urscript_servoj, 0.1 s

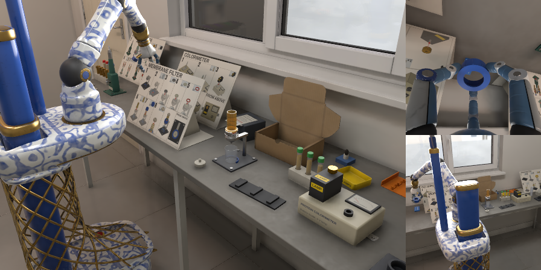R joints -18 42 27 85 -32 44 -21, 556 334 182, 27 10 -96, 19 97 15, 53, tips 0 -33 146, 30 17 146, -30 17 146. Torso joints 535. Base. Camera -352 -1303 689, 54 72 -43, 79 -61 -3
servoj([-0.3191, 0.7299, 0.4636, 1.4798, -0.5595, 0.7762, -0.3616])
rq_move(161)
set_thumb([0.000, -0.033, 0.146])
set_index([0.030, 0.017, 0.146])
set_middle([-0.030, 0.017, 0.146])
set_torso([0.535])
set_base([0.000, 0.000, 0.0000])

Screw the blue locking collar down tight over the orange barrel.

servoj([-0.3007, 0.6445, 0.4420, 1.5170, -0.5948, 0.7222, -0.3609])
rq_move(187)
set_thumb([0.000, -0.013, 0.138])
set_index([0.003, 0.002, 0.134])
set_middle([-0.004, 0.002, 0.134])
set_base([0.000, 0.000, 0.0001])
